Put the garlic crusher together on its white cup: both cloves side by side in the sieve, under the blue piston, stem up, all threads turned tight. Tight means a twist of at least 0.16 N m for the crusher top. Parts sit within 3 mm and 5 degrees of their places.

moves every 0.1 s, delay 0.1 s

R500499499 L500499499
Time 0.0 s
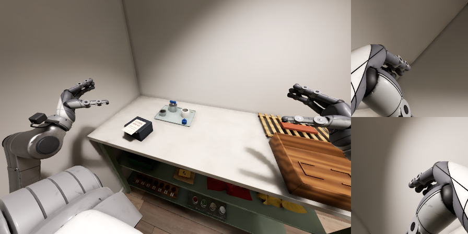C536 R583541324419492559557465574104t509490633i525612635m507613635r489613631e628613215 L422548358570494571568536436104t509510633i525388635m506387635r489387631e394633260

hold
R500500498 L500500498
Re497498497 Le506498494
Re496496495 Le509495491
Re495495495 Le510494490
Re494496494 Le510493489
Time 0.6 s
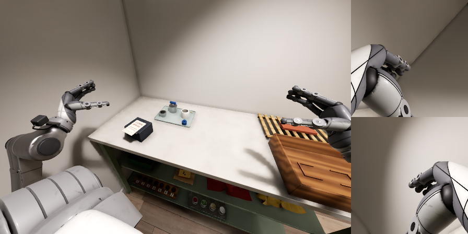C536 R584544324419492559557465574104t509490633i525612635m507613635r489613631e627614213 L422551358570494571568536436104t509510633i525388635m506387635r489387631e397634256

R499500499e493495494 Le511491487
Re491494493 Le513489485
Re489494493 L500500499e514487485
Re487495494 Le515486484
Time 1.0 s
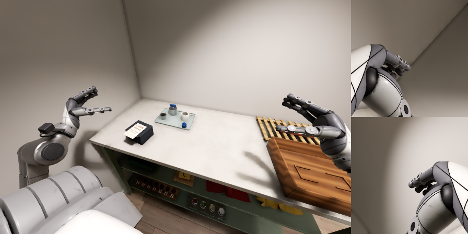C536 R583551324419492559557464574104t509490633i525612635m507613635r489613631e624619210 L422558358570494571568536436104t509510633i525388635m506387635r489387631e403636250

Re485496495 Le515485485
Re483497495 Le516485486
Re482497496 Le517486488
Re481497497 Le518486490
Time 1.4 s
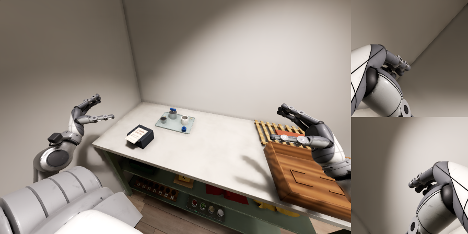C536 R583561324419492559557464574104t509490633i525612635m507613635r489613631e617626208 L423567358570494571568536436104t509510633i525388635m506387635r489387631e410639244

Re480497497 Le519487492
R500499499e480497497 Le520487494
Re480496498 L499499499e521488496
Re483495498 Le520490498
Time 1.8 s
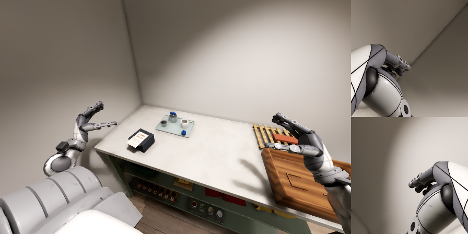C536 R583570324419492559557464574104t509490633i525612635m507613635r489613631e608633206 L422576358570494571568536436104t509510633i525388635m506387635r489387631e419642241

Re486496498 Le517491498
Re488496499 Le513492499
R499498499e491496499 Le510494500
Re494497500 L500498499
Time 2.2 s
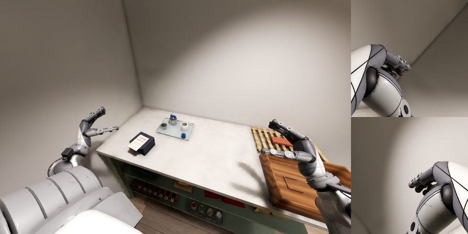C536 R583576324419492559557464574104t509490633i525612635m507613635r489613631e602638205 L422582358570494571568536436104t509510633i525388635m506387635r489387631e425645240

hold
hold
hold
hold
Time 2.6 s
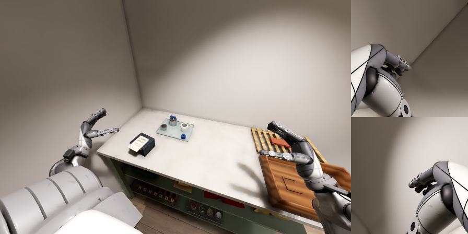C536 R583577324419492559557465574104t509490633i525612635m507613635r489613631e602639205 L422583358570494571568536436104t509510633i525388635m506387635r489387631e426645240

R500498498
R500493498e499494500 L499494498e502494500
R500486499e499486500 L499486498e502486500
R499479499e500480501 L500479499e500480501
R499474499e504477501 L500474499e495478501
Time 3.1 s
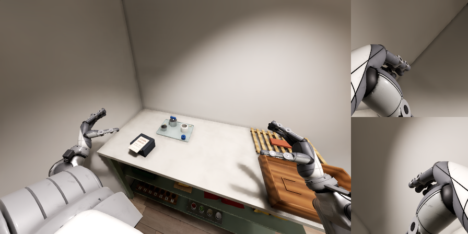C536 R583577324419492559557465574104t509490633i525612635m507613635r489613631e602637205 L422583358570494571568536436104t509510633i525388635m506387635r489387631e426644240

R500473499e505476501 L500473499e493477500
R500477498e502478500 L499477499e498479500
R499479498e500480500 L500479499e501480500
R499479499e499480500 L500479498e501480500
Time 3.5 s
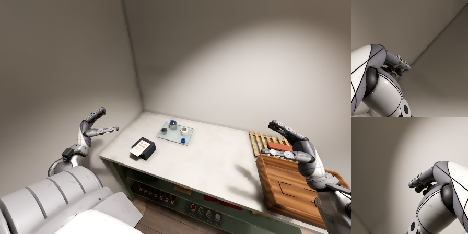C536 R583575324419492559557465574104t509490633i525612635m507613635r489613631e603637205 L422582358570494571568536436104t509510633i525388635m506387635r489387631e424644240

R500479499e499480501 L500479498e500480500
R500480499e499481500 L499480499e501480500
R500482498e496482500 L499483499e504481500
R499488498e493487499 L500488499e508485500
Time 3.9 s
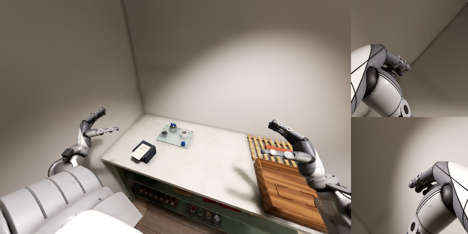C536 R583576324419492559557464574104t509490633i525612635m507613635r489613631e603637205 L422582358570494571568536436104t509510633i525388635m506387635r489387631e425644240

Re496495500 Le505494500
R500499499
hold
hold
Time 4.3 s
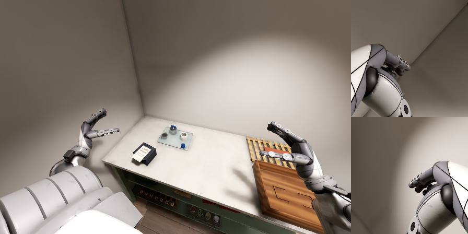C536 R583577324419492559557465574104t509490633i525612635m507613635r489613631e601639205 L422584359570494571568536436104t509510633i525388635m506387635r489387631e426646240

L499499498
B501500501
B503499508
B506498518
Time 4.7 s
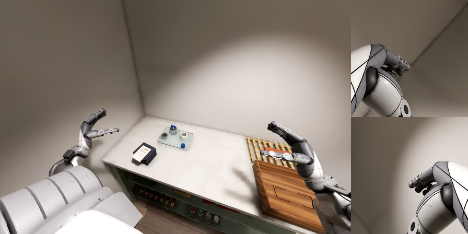C536 R583577324419492559557464574104t509490633i525612635m507613635r489613631e602639206 L422583358570494571568536436104t509510633i525388635m506387635r489387631e426646240

B510496528
B514495537
B517494546
B520493555
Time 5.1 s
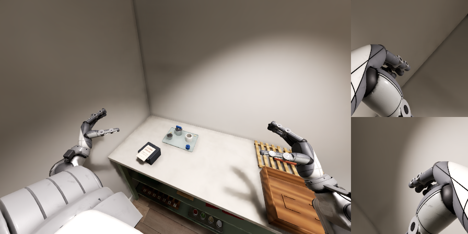C536 R584577324420492559557465574104t509490633i525612635m507613635r489613631e603639209 L422583359570494571568536436104t509510633i525388635m506387635r489387631e427646240

B523492562
B525492568
B527492573
B528491577
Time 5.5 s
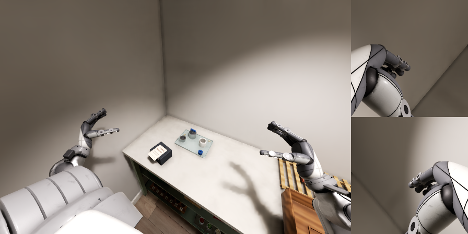C536 R583577324419492559557465574104t509490633i525612635m507613635r489613631e603639210 L422583359570494571568536436104t509510633i525388635m506387635r489387631e427646239

B529491579
B530491579
B530491579
B528491577
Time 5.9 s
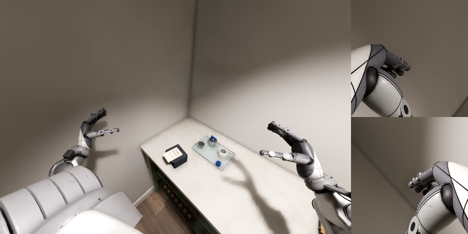C536 R583577324419492559557465574104t509490633i525612635m507613635r489613631e603639210 L422583358570494571568536436104t509510633i525388635m506387635r489387631e427646239

B527492573
B525492568
B523492563
B520493556
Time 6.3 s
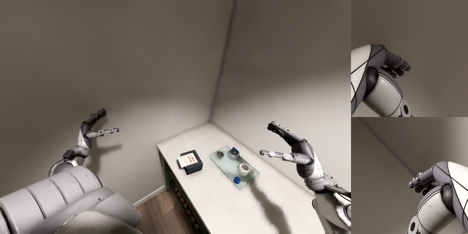C536 R583577324419492559557465574104t509490633i525612635m507613635r489613631e603639208 L422583358570494571568536436104t509510633i525388635m506387635r489387631e426646239

B517494547
B514495538
B511496529
B507498519
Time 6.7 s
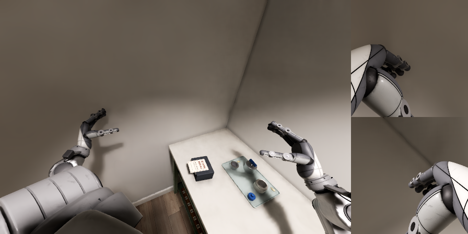C536 R583577324419492559557465574104t509490633i525612635m507613635r489613631e602639206 L422583358570494571568536436104t509510633i525388635m506387635r489387631e426646239

B503499509
hold
hold
hold
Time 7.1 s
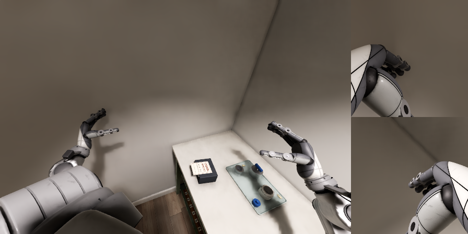C536 R583577324419492559557464574104t509490633i525612635m507613635r489613631e601639205 L422583358570494571568536436104t509510633i525388635m506387635r489387631e426646240

hold
hold
hold
hold
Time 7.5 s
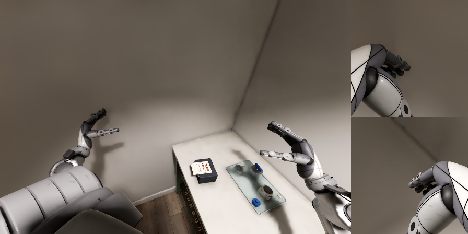C536 R583577324419492559557465574104t509490633i525612635m507613635r489613631e601639205 L422583358570494571568536436104t509510633i525388635m506387635r489387631e426646240

hold
R500499498500500501500
R501498498500500503500
R503497498499499505500
R505495497498498509500
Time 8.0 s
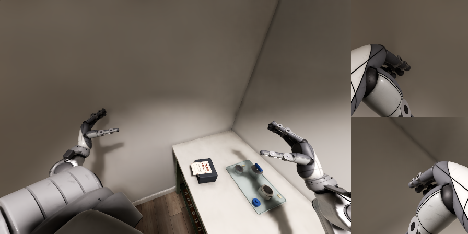C536 R584577324420491559558466574104t509490633i525612635m507613635r489613631e601639205 L422583358570494571568536436104t509510633i525388635m506387635r489387631e426646240

R506494496498498513500
R508493495497498516500
R511491495497497519500
R514490494497496523500
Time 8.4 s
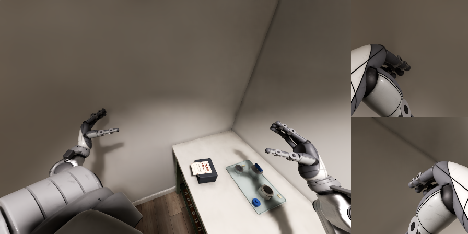C536 R587573322421476557561482577104t509490633i525612635m507613635r489613631e602639203 L422583358570494571568536436104t509510633i525388635m506387635r489387631e426646240

R516491494496495526500
R518491494495495529500
R521491493495494532500
R524492492496494535500
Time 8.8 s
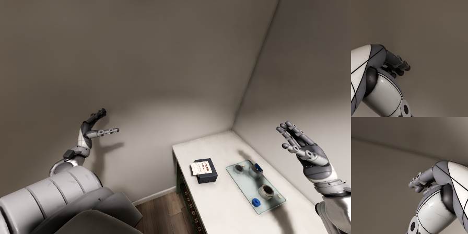C536 R596568320433449553556513582104t509490633i525612635m507613635r489613631e604637200 L422583358570494571568536436104t509510633i525388635m506387635r489387631e426646240

R527495493496493538500
R530497494496492540500
R532500494496492543500
R533504493496492545500
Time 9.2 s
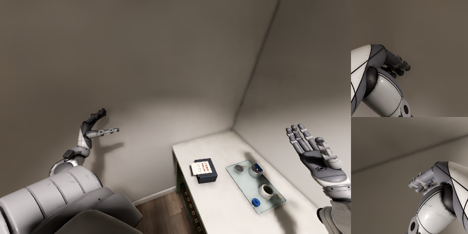C536 R610566318466422552529544585104t509490633i525612635m507613635r489613631e607636195 L422583358570494571568536436104t509510633i525388635m506387635r489387631e426646240

R534508493497492547500
R535511494497492549500
R534516494498492550500
R532520493500493552500e504495489
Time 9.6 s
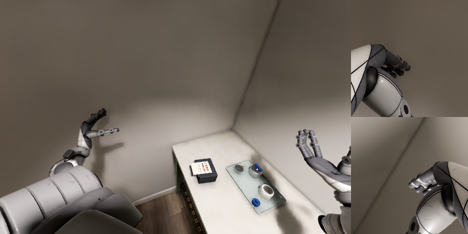C536 R627570315519419555481552583104t509490633i525612635m507613635r489613631e609634190 L422583358570494571568536436104t509510633i525388635m506387635r489387631e426646240

R530524493500494553500
R530529493501494556500
R525531492503495556500e505494487
R520532492504496555500e506493487
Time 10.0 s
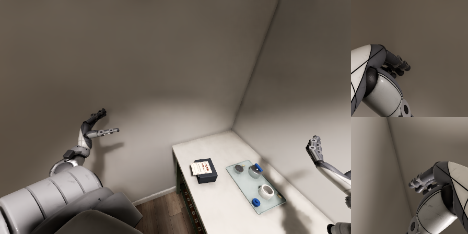C536 R643583313567455559442518580104t509490633i525612635m507613635r489613631e611631184 L422584358570494571568536436104t509510633i525388635m506387635r489387631e426646240

R517534491504498554500e507492487
R513535490505500554500e506492487
R510533490506502553500e506491488
R507531490506504552500e506491488
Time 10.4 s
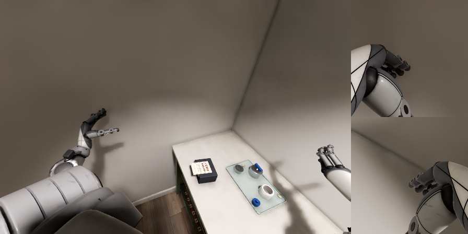C536 R650601309579514559449464578104t509490633i525612635m507613635r489613631e614627178 L422583358570494571568536436104t509510633i525388635m506387635r489387631e426646240

R504531489506505551500e506491488
R502529488507507549500e505492488
R501526488507509546500e505492489
R500524488507511544500e505491490
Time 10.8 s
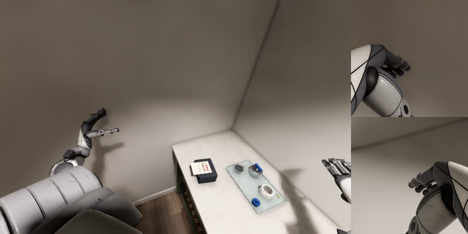C536 R652616305554561557497433575104t509490633i525612635m507613635r489613631e616624173 L422583358570494571568536436104t509510633i525388635m506387635r489387631e426646240

R500522488506512542500e505491490
R499520488506513539500e504492491
R499519488506514536500e504492491
R500517489506514533500e504493492
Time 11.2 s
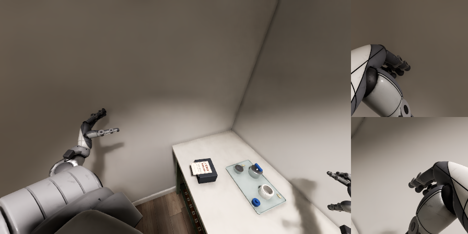C536 R650627300520579557551441563104t509490633i525612635m507613635r489613631e617621169 L422583358570494571568536436104t509510633i525388635m506387635r489387631e426646240

R500515489505514530500e504493493
R500513489504514528500e503493494
R501511490503513525500e503493495
R501510490503513521500e503494495
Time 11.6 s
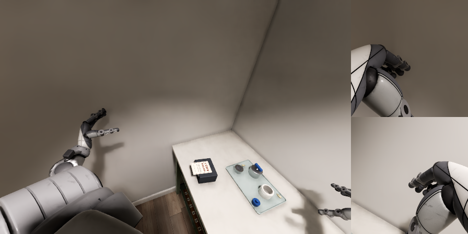C536 R650634295496578562584469545104t509490633i525612635m507613635r489613631e618618166 L422583358570494571568536436104t509510633i525388635m506387635r489387631e426646240

R500510491503512518500e502495495
R500508492502510515500e502496496
R500506493501508512500e502496497
R500505495501507510500e502497498
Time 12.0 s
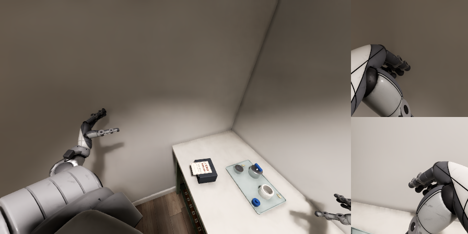C536 R650638292486573567595491529104t509490633i525612635m507613635r489613631e619616164 L422583359570494571568536436104t509510633i525388635m506387635r489387631e426646240

R500503496501505507500e501498499
R499501497500503504500e501499499
hold
hold
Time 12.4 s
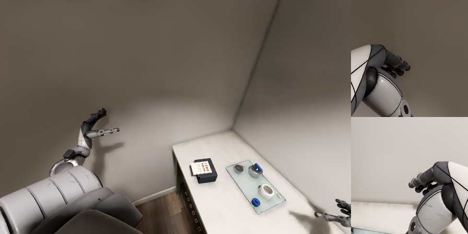C536 R650640291484571568597500523104t509490633i525612635m507613635r489613631e619615163 L422583359570494571568536436104t509510633i525388635m506387635r489387631e426646240

hold
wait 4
R498498499
L500499500500501498500
L502497501501502494500
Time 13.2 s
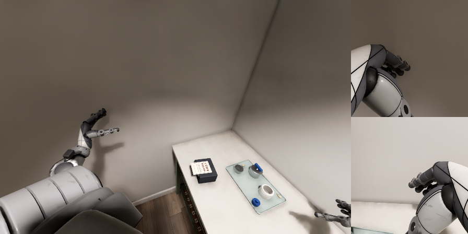C536 R650640291484572568597500523104t509490633i525612635m507613635r489613631e619615163 L422583359571493571568536436104t509510633i525388635m506387635r489387631e426646241

L504494504501504489500
L506492506501507484500e499501508
L509490507501510479500e499502510
R499499499 L510488509501512473500e501503513
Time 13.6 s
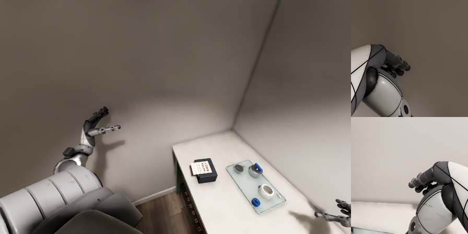C536 R650640291484572568597500523104t509490633i525612635m507613635r489613631e619615163 L425580360574478564568523430104t509510633i525388635m506387635r489387631e426647244

L510486511500514468500e502504517
L511486514499517464500e503505520
L512487516499520460500e503505522
L513488519497523457500e503504523
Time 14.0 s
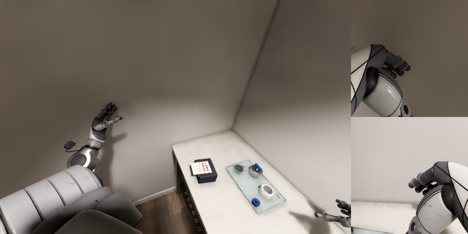C536 R650640291484572568597500523104t509490633i525612635m507613635r489613631e619615163 L430573366567442547553491415104t509510633i525388635m506387635r489387631e427649253

L515491523494526454500e503503526
L517495528492528451500e504503527
L521500532489531449500e504503529
L527505535486533448500e504502530
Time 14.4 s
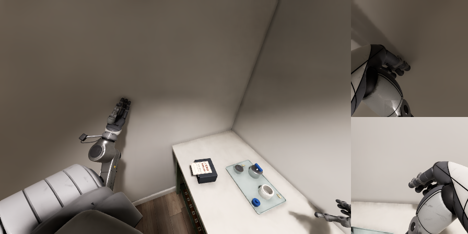C536 R650640290484572568597500523104t509490633i525612635m507613635r489613631e619615163 L436568376527410534497463407104t509510633i525388635m506387635r489387631e430651265

L534511538483535447500e503501531
L543516542480536447500i502490497e503499533
L553522545477537448500i504482495
L563528544473537450500i504475494
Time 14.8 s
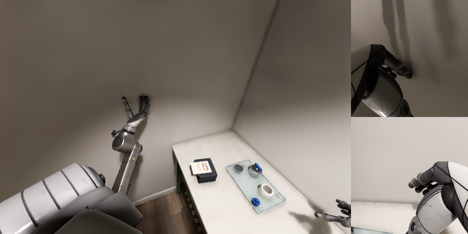C535 R650640291484571568597500523104t509490633i525612635m507613635r489613631e619615165 L452573394479420556424477439096t509510633i520408638m506387635r489387631e434651280

L572533542469537452500i508473494
L580535535466536454500i510480493e505494538
L587535521462534457500e505492537
L591539514459534459500t502482507i499504501e503490539
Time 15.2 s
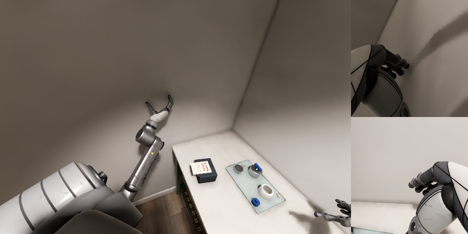C536 R650640291484571568597500523104t509490633i525612635m507613635r489613631e619615164 L485589408480474595404527487104t507526626i527380632m506387635r489387631e439649293

L594540507457533461500t502481507i497507503e503487541
L593539496454530465500t501490503e506486541
L592536484451527470500t500499500i499501500e510485541
L588534475449523476500t500503499e515483541
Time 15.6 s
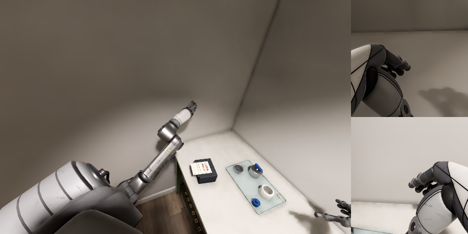C536 R650640290484572568597500523104t509490633i525612635m507613635r489613631e619615162 L529609408527538588430571491102t509506634i525387635m506387635r489387631e446645307

L581533469448519482500t499504499e518480540
L573531467450515487500e520479538
L563528466452511492500t500501500e521478536
L552525466455508497500e521478533
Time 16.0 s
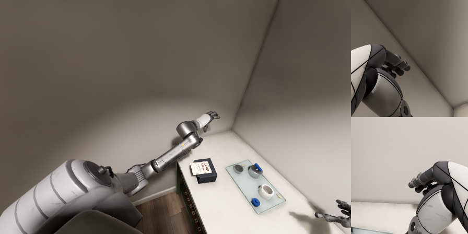C536 R650640290484572568597500523104t509490633i525612635m507613635r489613631e619615163 L565625393558575532442566452104t509510633i525388635m506387635r489387631e455637323

L541520467460505501500e520478529
L532517469465503504500e519479525
L524513473470501505500e517481522
L518511478476500506500e514483518
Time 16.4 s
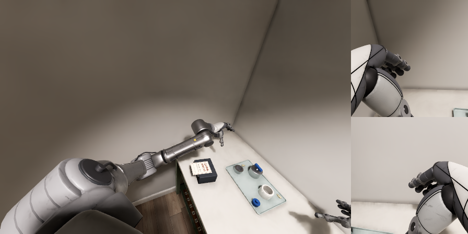C536 R649640290484572568597500523104t509490633i525612635m507613635r489613631e618615162 L583635377557580482437528427104t509510633i525388635m506387635r489387631e463629333

L512508483481499505500e512486514
L508505487486499504500e510489510
L504503492491499503500e507492507
L501501496495500502500
